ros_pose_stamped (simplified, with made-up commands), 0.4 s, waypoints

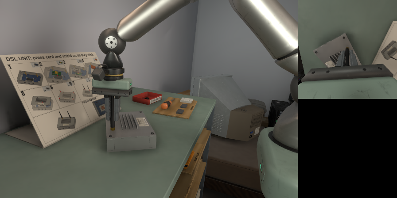R 568 163 92, 0 1 -100, 96 27 0, 14. Base. Camera 228 651 322, 39 -88 -28, -91 -42 4
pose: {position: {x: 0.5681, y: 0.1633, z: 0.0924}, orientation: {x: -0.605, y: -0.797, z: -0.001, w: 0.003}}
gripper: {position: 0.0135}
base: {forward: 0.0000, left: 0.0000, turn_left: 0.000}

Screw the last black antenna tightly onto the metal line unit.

pose: {position: {x: 0.5678, y: 0.1634, z: 0.0921}, orientation: {x: -0.903, y: -0.429, z: -0.001, w: 0.002}}
gripper: {position: 0.0000}
base: {forward: 0.0000, left: -0.0007, turn_left: 0.000}
